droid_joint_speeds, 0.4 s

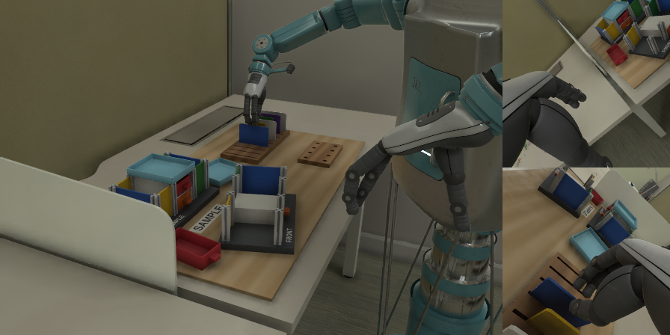R joints 67 84 -87 75 141 -58 -95, 402 -505 850, 2 4 -100, 49 87 5, 12, tips 15 33 124, 24 61 125, 7 60 125. L joints 52 119 -52 139 106 -36 -8, 329 362 1021, 0 0 -100, -87 50 0, 96, tips 15 12 123, 21 -106 124, 4 -106 125. Torso joints 295. Base. Camera 561 808 1278, -11 -91 -40, -99 11 2

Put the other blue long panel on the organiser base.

[-0.10, -0.07, -0.01, -0.09, 0.09, 0.06, -0.13, 0.87, 0.000, 0.000, 0.000, 0.000, 0.000, 0.000, 0.000, 0.000, 0.000, 0.00, 0.00, 0.00, 0.00, 0.00, 0.00, 0.00, 0.00, 0.000, 0.000, 0.000, 0.000, 0.000, 0.000, 0.000, 0.000, 0.000, 0.000, 0.000, 0.000, 0.000]
